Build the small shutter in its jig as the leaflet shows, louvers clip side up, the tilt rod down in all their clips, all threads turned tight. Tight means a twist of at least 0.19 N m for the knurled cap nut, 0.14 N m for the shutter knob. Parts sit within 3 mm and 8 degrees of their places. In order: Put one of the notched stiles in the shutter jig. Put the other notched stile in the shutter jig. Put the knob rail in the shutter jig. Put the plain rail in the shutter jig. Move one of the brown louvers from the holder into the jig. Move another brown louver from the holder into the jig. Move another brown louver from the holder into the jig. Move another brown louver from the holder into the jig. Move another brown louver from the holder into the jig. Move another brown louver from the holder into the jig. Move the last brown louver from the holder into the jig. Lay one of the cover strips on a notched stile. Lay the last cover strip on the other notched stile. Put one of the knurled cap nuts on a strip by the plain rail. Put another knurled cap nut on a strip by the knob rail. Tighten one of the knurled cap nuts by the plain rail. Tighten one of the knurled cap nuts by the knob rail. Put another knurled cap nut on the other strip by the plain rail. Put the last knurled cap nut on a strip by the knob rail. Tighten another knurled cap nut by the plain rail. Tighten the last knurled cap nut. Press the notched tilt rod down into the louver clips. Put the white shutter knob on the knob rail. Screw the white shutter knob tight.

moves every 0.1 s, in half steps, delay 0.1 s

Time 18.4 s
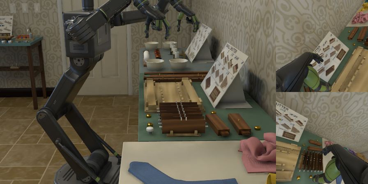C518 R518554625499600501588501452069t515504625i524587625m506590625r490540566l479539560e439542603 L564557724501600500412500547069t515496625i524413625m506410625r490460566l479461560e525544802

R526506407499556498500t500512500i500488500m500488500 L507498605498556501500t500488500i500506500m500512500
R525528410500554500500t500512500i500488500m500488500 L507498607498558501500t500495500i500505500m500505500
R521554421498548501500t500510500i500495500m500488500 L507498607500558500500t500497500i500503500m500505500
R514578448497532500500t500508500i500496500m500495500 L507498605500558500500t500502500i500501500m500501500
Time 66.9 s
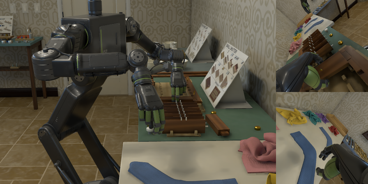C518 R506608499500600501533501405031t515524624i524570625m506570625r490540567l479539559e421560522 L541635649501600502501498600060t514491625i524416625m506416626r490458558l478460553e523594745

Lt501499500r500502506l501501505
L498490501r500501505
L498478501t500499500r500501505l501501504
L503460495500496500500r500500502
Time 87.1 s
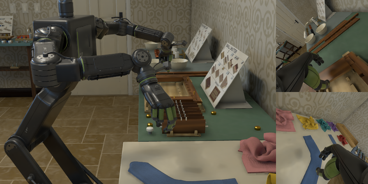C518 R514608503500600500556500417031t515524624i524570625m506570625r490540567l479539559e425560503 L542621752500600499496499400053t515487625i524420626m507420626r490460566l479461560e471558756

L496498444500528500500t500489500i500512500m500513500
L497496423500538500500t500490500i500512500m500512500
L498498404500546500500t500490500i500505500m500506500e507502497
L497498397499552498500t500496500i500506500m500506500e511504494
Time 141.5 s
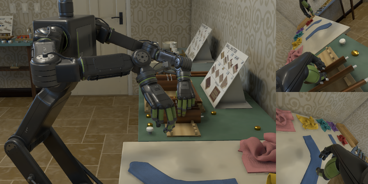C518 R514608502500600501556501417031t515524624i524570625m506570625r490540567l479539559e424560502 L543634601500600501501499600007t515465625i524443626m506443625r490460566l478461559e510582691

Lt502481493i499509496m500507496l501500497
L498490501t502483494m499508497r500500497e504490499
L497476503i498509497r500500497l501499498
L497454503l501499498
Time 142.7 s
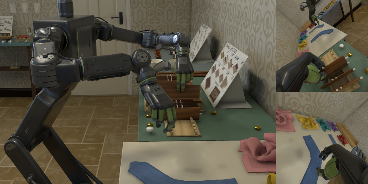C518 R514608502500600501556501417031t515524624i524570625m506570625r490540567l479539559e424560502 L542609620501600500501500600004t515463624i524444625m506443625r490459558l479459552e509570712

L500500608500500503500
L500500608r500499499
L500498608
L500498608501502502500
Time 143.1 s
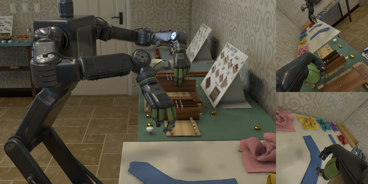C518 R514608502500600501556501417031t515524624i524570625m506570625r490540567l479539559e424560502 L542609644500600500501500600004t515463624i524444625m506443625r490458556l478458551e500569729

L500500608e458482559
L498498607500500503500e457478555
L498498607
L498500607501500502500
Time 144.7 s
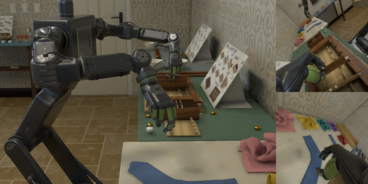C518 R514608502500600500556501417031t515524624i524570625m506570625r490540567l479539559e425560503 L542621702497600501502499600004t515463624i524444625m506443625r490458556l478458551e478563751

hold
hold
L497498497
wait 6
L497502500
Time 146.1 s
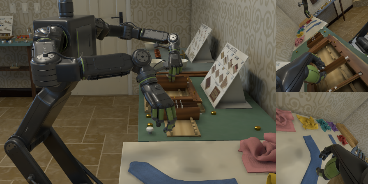C518 R514608502500600500556501417031t515524624i524570625m506570625r490540567l479539559e425560503 L542622701497600501502499600004t515463624i524444625m506443625r490458556l478458551e478564751

L498508501t501484495m500508496r500499499
L500506500
L502502499
L502504499
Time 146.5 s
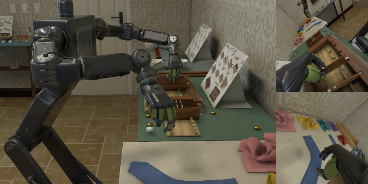C518 R514608502500600500556501417031t515524624i524570625m506570625r490540567l479539559e425560503 L542624701497600501502499600004t515463625i524444625m507443625r490457556l478458551e479564751

L500506500
L496506501
L494504499
L494504499
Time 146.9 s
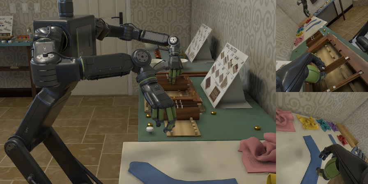C518 R514608502500600500556501417031t515524624i524570625m506570625r490540567l479539559e425560503 L542626702497600501502499600004t515463625i524444625m507443625r490457556l478458551e479565751

L497506500
L500504500
L502502499
L500504500
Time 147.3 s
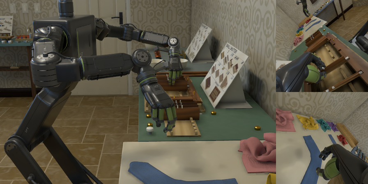C518 R514608502500600500556501417031t515524624i524570625m506570625r490540567l479539559e425560503 L542627701497600501502499600004t515463625i524444625m507443625r490457556l478458551e479566750

L498508501e500496500
L496510501499500496500
L493508501499500493500
L494508499
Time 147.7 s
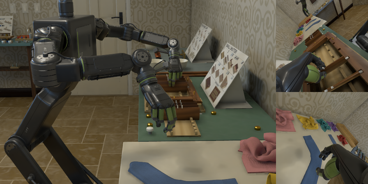C518 R514608502500600500556501417031t515524624i524570625m506570625r490540567l479539559e425560503 L542629701499600501502499600004t515463625i524444625m507443625r490457556l478458551e479565751

L497506500
L497504500
hold
L497498500
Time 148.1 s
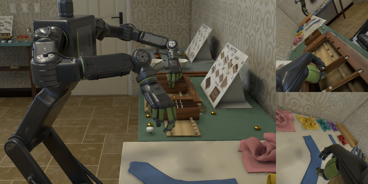C518 R514608502500600500556501417031t515524624i524570625m506570625r490540567l479539559e425560503 L542631701500600501502499600004t515463625i524444625m507444625r490457556l478458551e478565751

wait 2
Lt501492497i499505498m499504498
Lt499500500i500501500m500501500
Lt500502500i500498500m500498500
Lt500504500i500495500m500495500
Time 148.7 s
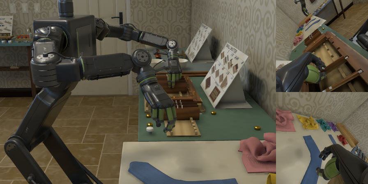C518 R514608502500600500556501417031t515524624i524570625m506570625r490540567l479539559e425560503 L542631701500600501502499600007t515465625i524443626m507443625r490457556l478458551e478565751

L498500501t500505500i500494500m500494500r500501502l500501501
Lr500502506l500500503
Lt500502500i500498500m500498500r500501504l500501504
Lr500501503
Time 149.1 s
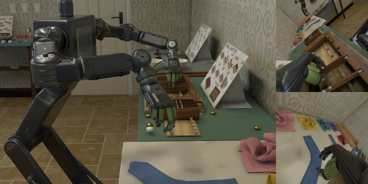C518 R514608502500600500556501417031t515524624i524570625m506570625r490540567l479539559e425560503 L542631702500600501502499600017t515469625i524437625m507437625r490459560l478459554e478565751

L499490498r500501505l501502505
L499476498l501502503
L498456501r500500504l501501503
L498436501l500500502
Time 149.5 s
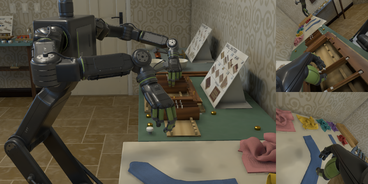C518 R514608502500600500556501417031t515524624i524570625m506570625r490540567l479539559e425560503 L542628701500600501502499600017t515469625i524437625m507437625r490460565l479461558e478564751

L498434481
L497448448
L497468420
L499486403
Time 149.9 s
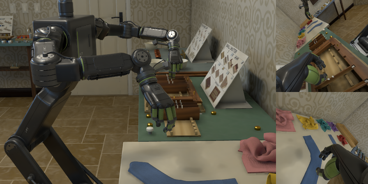C518 R514608502500600500556500417031t515524624i524570625m506570625r490540567l479539559e425560503 L542616692500600501502499600017t515469625i524437625m507437625r490460566l478461560e480563750

L500496398
L498498399e544514462
L498496402e543516458
L497496400e545520451
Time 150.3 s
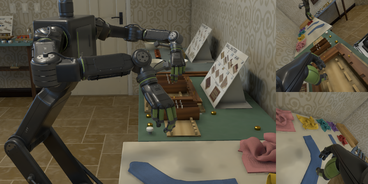C518 R514608502500600500556501417031t515524624i524570625m506570625r490540567l479539559e425560503 L542615672500600501502499600017t515469625i524437625m507437625r490460566l478461560e487566744

L497500400e544516449
L498498399e546514442
L497496400
L497498400
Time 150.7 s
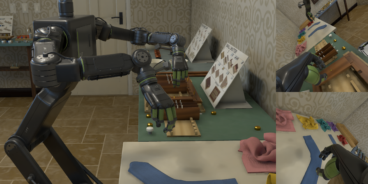C518 R514608502500600500556501417031t515524624i524570625m506570625r490540567l479539559e425560503 L542615647500600501502499600017t515469625i524437625m507437625r490460566l478461560e500570729

L498498402
L498498402
L500496400499498498500
L498498402
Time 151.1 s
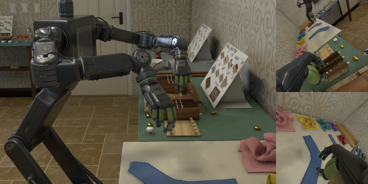C518 R514608502500600500556501417031t515524624i524570625m506570625r490540567l479539559e425560502 L542615627500600501502499600017t515469625i524437625m507437625r490460566l478461560e506573717

L498508414
L497524438
L498532466e505510465
L498530488
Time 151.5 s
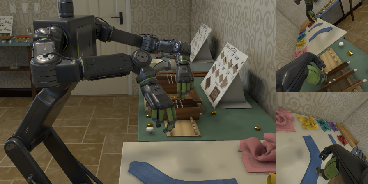C518 R514608502500600501556501417031t515524624i524570625m506570625r490540567l479539559e424560502 L542620609500600501501499600017t515469625i524437625m507437625r490460566l478461560e511575700

L498518501
L498508504500500500500
hold
hold
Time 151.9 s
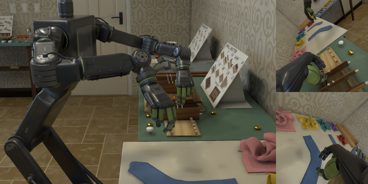C518 R514608502500600501556501417031t515524624i524570625m506570625r490540567l479539559e424560502 L543623609500600501501499600017t515469625i524437625m507437625r490460566l478461560e511576699

hold
hold
L498498504
L499498506
hold
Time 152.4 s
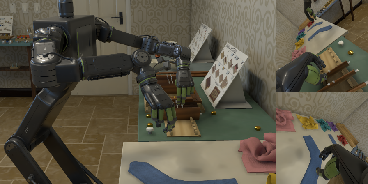C518 R514608502500600501556501417031t515524624i524570625m506570625r490540567l479539559e424560502 L543623609500600501501499600017t515469625i524437625m507437625r490460566l478461560e511576700

hold
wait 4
L497502505
L497506505
L497516505
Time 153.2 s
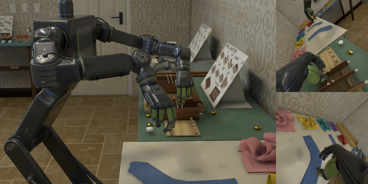C518 R514608502500600501556501417031t515524624i524570625m506570625r490540567l479539559e424560502 L542624610500600501501499600017t515469625i524437625m507437625r490460566l478461560e511577700

L498522504
L500524503
L498524501
L497526503
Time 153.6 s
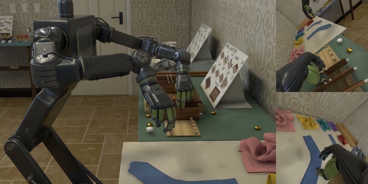C518 R514608502500600501556501417031t515524624i524570625m506570625r490540567l479539559e424560502 L543628610500600501501499600017t515469625i524437625m507437625r490460566l478461560e510579700

L497524503
L498516501
L498510501
hold
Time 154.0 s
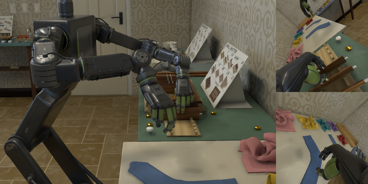C518 R514608502500600501556501417031t515524624i524570625m506570625r490540567l479539559e424560502 L542634610500600501501499600017t515469625i524437625m507437625r490460566l478461560e509581699

hold
hold
Lt500494500i500505500m500505500
hold
Lt500494500i500505500m500505500
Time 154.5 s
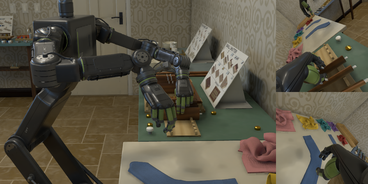C518 R514608502500600501556501417031t515524624i524570625m506570625r490540567l479539559e424560502 L542634610500600501501499600012t515466625i524440626m507440625r490460566l478461560e509581699

L500498503t500494500i500505500m500505500
Lt500499499m500502500
Lt501492497i499503498m499502498l500500499
Lt501485494i498505497m499505497r500500497l501500497
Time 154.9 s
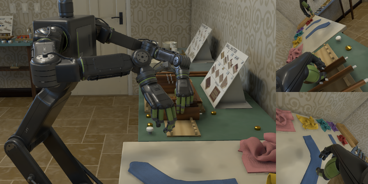C518 R514608502500600501556501417031t515524624i524570625m506570625r490540567l479539559e424560502 L542634610500600501501499600006t515464625i524444626m506443625r490460566l478461560e509581699

Lt502480493i498507497m499507497
L498490501t502483494m500507497r500500497l501499497
L498478501r500500497l501500498
L498458501i499509497m500508496l500500498
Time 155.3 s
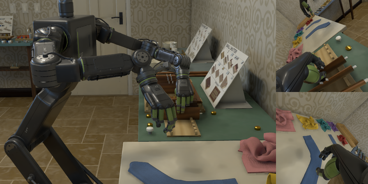C518 R514608502500600501556501417031t515524624i524570625m506570625r490540567l479539559e424560502 L543632610500600501501499600004t515462624i523443625m507442625r490460562l479460556e509581699

L498436501m499508496r500500497l500500498
L498418507
L498408514r500499497l500499498e513454513
L500420536
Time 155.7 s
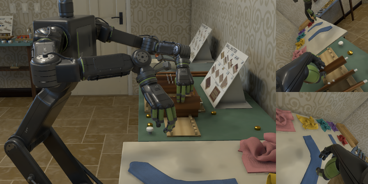C518 R514608502500600501556501417031t515524624i524570625m506570625r490540567l479539559e424560502 L542616611501600501501499600004t515462624i524443625m506443625r490460559l479460554e511573702

L498450568
L497476589r499499498l500499498
L499490598500502503500
L498498599
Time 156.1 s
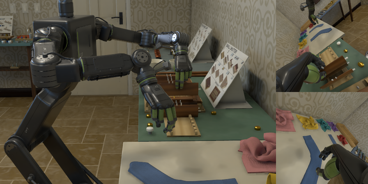C518 R514608502500600501556501417031t515524624i524570625m506570625r490540567l479539559e424560502 L542609628500600501501499600004t515462624i524443625m506443625r490458557l478459551e507570716

L498500599r500498499
L498500599500500503500e463488568
L498498599
L498498599
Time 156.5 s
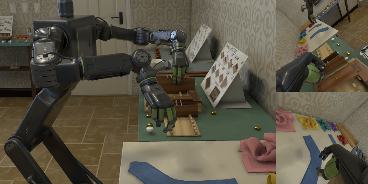C518 R514608502500600501556501417031t515524624i524570625m506570625r490540567l479539559e424560502 L542609650499600500502500600004t515462624i524443625m506443625r490457556l478458551e499568732

L499498598501500502500
L499498598
L498500599
L498502597500500503500
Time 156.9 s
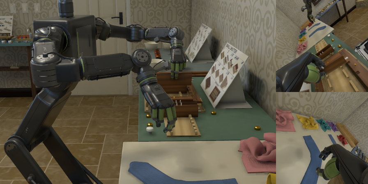C518 R514608502500600501556501417031t515524624i524570625m506570625r490540567l479539559e425560502 L541609672499600500501500600004t515462624i524443625m506443625r490457556l478459551e489565743

L498510597
L497526577501500502500
L498546548e488496510
L499550521
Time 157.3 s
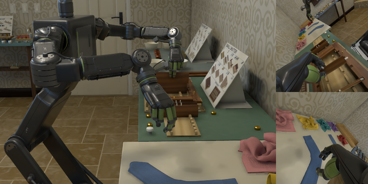C518 R514607503500600500556500417031t515524624i524570625m506570625r490540567l479539559e425560503 L541615688497600500502500600004t515462624i524443625m506443625r490457556l478459551e482563749

L499538506
L497522500
hold
hold
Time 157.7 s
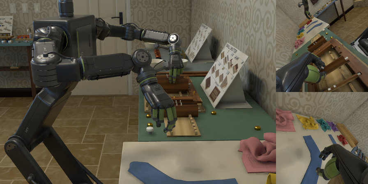C518 R514608502500600500556501417031t515524624i524570625m506570625r490540567l479539559e425560503 L541621689497600501502499600004t515462624i524443625m506443625r490457556l478459551e482565749

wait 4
L499498498t502485494i498509496
hold
hold
hold
